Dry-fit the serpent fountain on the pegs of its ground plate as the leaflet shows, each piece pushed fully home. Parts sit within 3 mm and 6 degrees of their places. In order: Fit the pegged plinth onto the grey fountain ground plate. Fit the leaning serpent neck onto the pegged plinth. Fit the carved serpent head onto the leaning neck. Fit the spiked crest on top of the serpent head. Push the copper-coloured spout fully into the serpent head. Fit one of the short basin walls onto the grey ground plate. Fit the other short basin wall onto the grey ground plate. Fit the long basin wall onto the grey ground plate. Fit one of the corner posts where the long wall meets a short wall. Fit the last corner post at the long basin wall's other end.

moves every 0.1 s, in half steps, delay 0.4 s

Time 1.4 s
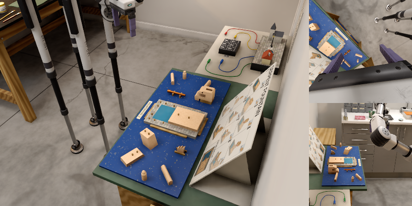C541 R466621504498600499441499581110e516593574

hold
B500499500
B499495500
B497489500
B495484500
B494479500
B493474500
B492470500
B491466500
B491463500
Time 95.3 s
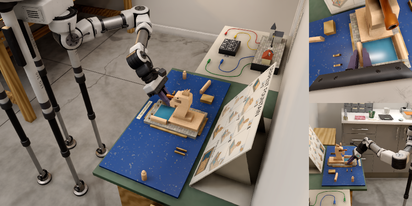C541 R510690471557578473457501410013e477640577

hold
R500500500500500500513
hold
hold
hold
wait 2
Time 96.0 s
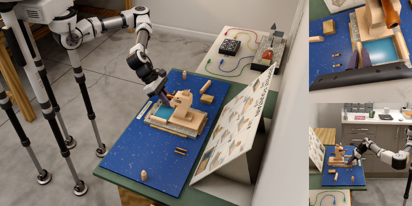C541 R510691471557578473457500410013e476640578

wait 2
R492480504
R490458510500496500505
R511440522500478500500
R538438533500456500500
R559452538501444498500
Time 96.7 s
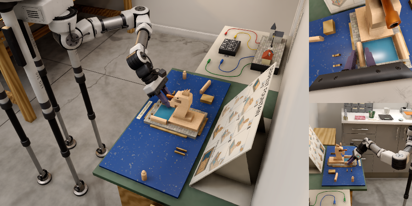C541 R510689471557578473457500410026e476640578

R568470539499438497500
R569484537499438497500
R565492537501438498500
R562500537501438498500e520484449
R560506536501438498500e517462446
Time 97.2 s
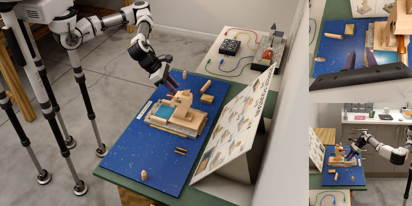C541 R518677479563577492487501401031e478633575

R559512538501436498500e513444446
R556518538501438498500e510448442
R556528543499438497500e510472446
R555536544498442499500e511486445
R540538537500456500500e509500458
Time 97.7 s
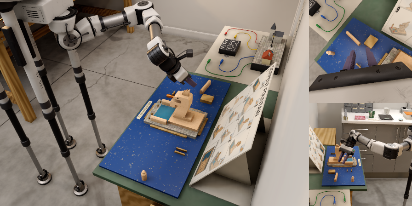C541 R537677489556577532548501413031e484625559

R525532527500472500500
R512524515500486500500
R506514509500494500500
R503506502
hold
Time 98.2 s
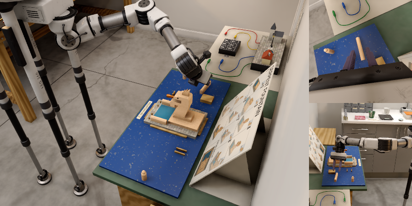C541 R548685499537576553582501442031e486622547

hold
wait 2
R502514508
R504526515
R506530516
R507524512
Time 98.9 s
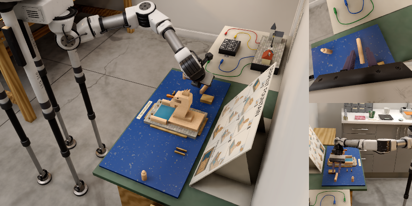C541 R549687500536576554583501445031e486624547

R504516508
R503510507
hold
R502502501
R500500500500500500485
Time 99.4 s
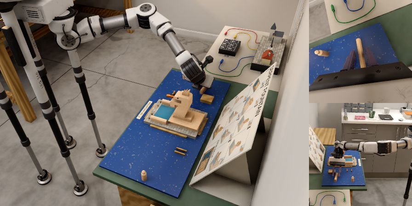C541 R550693503536576554583501444031e486626548

hold
hold
hold
hold
hold
hold
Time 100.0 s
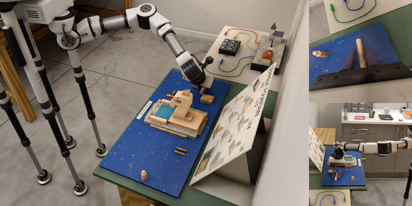C541 R551694504536576554583501445031e486627549

hold
R501500498500500500497
R501500498500500500496
hold
hold
R497478498
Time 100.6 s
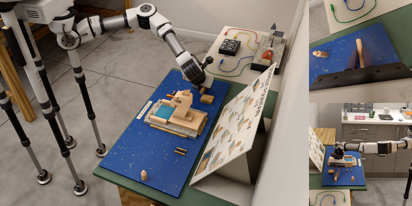C541 R551694504536576554583501445014e486627549

R492452494
R477426484500498500500
R462414474502496501500e488432485
R445416463502494501500e487426477
R434424455500494500500
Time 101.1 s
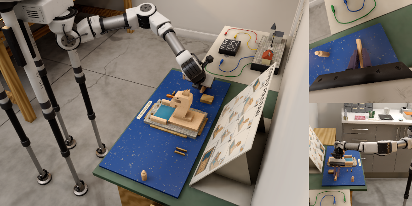C541 R550689503536576554583501444013e486624549

R426440449500494500500
R419452445500494500500
R412468440500494500500e494468459
R408482440500492500500e492464451
R408500440500492500500e496480449
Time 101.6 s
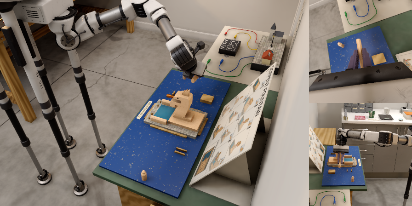C541 R537670495534576556585500447013e484612545

R410516441502494501500e500498447
R414534442501494503500e497494440
R419548445499494502500e498500438
R427564451500494500500e503518442
R439574461500496500500e499516441
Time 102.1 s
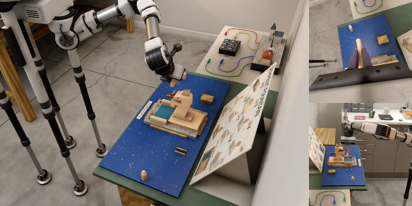C541 R514665479531576558588500452013e482604535

R462566474e498512457
R482548488499498502500e501516477
R495532497
R498520499
R500510500
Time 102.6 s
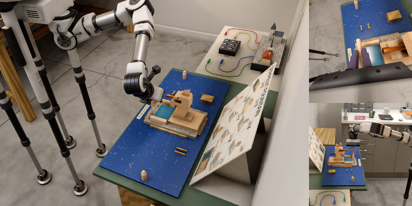C541 R494681466529575559590500456013e481606517

hold
hold
hold
hold
R498504499
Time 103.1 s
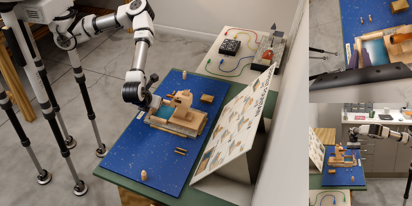C541 R494686466528576559590501457013e482609516

R498508499
R498510499
R500508500
R499506502
R499506502
R500508500
R500510500
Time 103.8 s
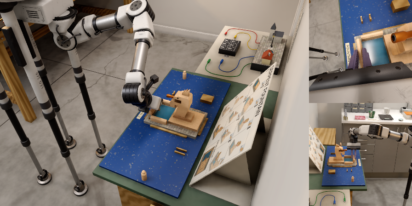C541 R493687466528576559590501456013e482610516

R500510500
R500508500
hold
hold
R500504500500500500513
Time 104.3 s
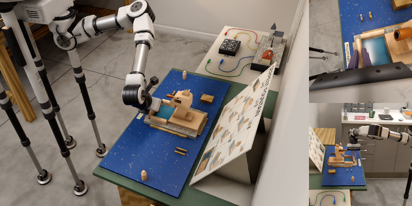C541 R493689466528576559590501456013e482611515

hold
hold
hold
hold
hold
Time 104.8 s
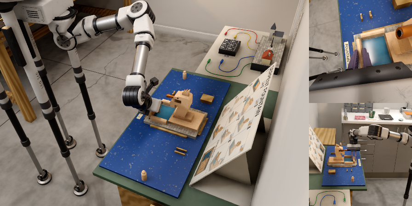C541 R493690466528575559590501456013e483611515

R500498500
hold
hold
hold
R497478493
R497454491500504500509
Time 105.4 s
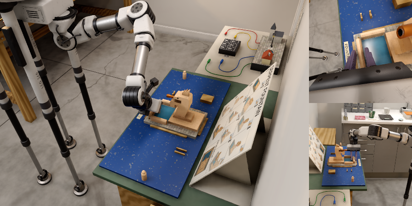C541 R493691466528576559590501456026e483611515

R506438516499514502500
R521436551499526502500
R535448580500536500500
R542466591502542501500e489468623
R546482596502548501500e491498641
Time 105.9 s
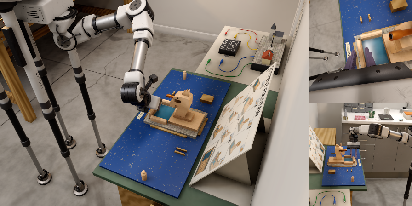C541 R493684465529576558589501454026e482609515

R547490597499550502500e484520659
R547494597499552502500e471534667
R547496595500552500500e454540667
R548504593500552500500e437548660
R551510592500550500500e422554650
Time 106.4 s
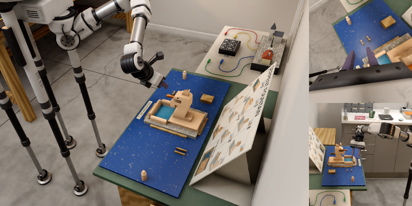C541 R503674487548576543566501425035e479599543

R552516591500544500500e413546632
R552524584500538500500e416534602
R543528561500528500500
R531528536500518500500
R518522517500510500500
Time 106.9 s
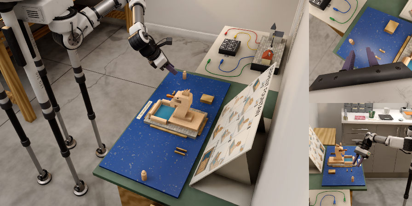C541 R518675514562577515523500403035e461612592

R510516507
hold
hold
hold
hold
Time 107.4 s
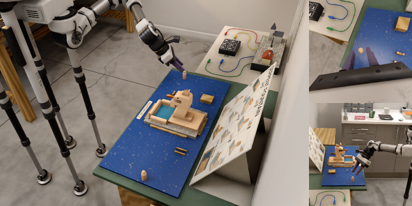C541 R526681524563577505507501400035e453617602

hold
R511512502
R518524502
R519530503
R513526502
R510516500
R506510499
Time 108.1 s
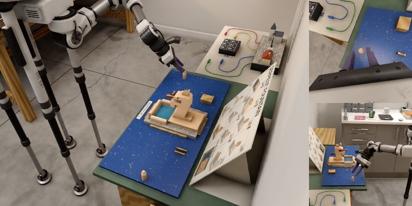C541 R527682524563577505507501400035e453618602

hold
R502502501
R500500500500500500484
R500500500
hold
